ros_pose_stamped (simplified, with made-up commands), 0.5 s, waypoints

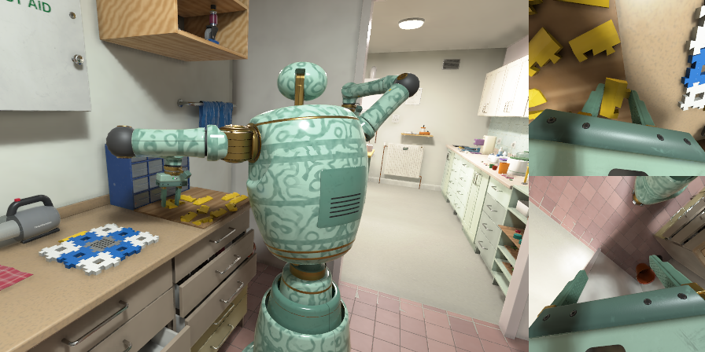R 326 -467 328, 0 0 -100, 0 100 0, 110. L 429 367 62, -3 11 -99, -19 97 12, 44. Base. Camera -662 593 445, 83 -50 -24, -51 -86 4
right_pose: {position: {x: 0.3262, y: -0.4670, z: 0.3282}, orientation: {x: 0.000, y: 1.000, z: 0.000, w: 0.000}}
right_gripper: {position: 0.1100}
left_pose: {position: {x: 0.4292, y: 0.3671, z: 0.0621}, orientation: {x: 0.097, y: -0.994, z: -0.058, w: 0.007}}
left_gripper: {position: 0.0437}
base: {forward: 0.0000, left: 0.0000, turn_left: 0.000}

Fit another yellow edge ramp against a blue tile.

right_pose: {position: {x: 0.3264, y: -0.4673, z: 0.3280}, orientation: {x: 0.000, y: 1.000, z: 0.000, w: 0.000}}
left_pose: {position: {x: 0.3715, y: 0.4518, z: 0.0596}, orientation: {x: 0.273, y: -0.960, z: -0.056, w: 0.021}}
left_gripper: {position: 0.0377}
base: {forward: 0.0000, left: 0.0001, turn_left: 0.000}
